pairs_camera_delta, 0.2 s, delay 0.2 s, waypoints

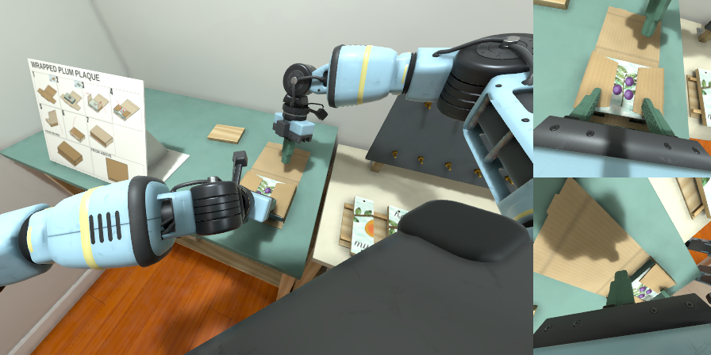R 57 -55 555, -12 84 53, 56 50 -66, 0. L -23 53 484, 25 4 97, 92 29 -25, 72. Base. Head -26 49. Camera 1280, 0 -66 -75

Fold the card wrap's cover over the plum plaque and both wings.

R: position x=+10 y=-30 z=+26 rotation rx=+3.4 ry=+14.5 rz=+7.5 | L: position x=+1 y=+8 z=+12 rotation rx=-1.3 ry=-0.3 rz=+0.3 | base forward=+0 left=+0 turn_left=+0.0
